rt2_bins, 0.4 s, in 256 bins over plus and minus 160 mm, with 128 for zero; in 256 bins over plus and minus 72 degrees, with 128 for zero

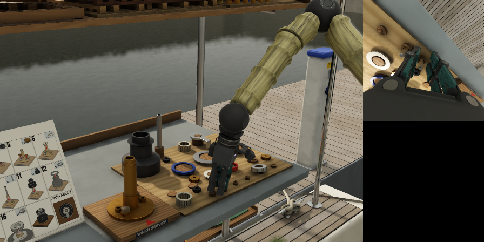R 622 -40 49, 16 1 -99, -5 100 0, 26. Camera 210 1055 684, 42 -84 -34, -89 -45 1

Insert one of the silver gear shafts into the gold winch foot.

0 127 128 128 128 128 128 233
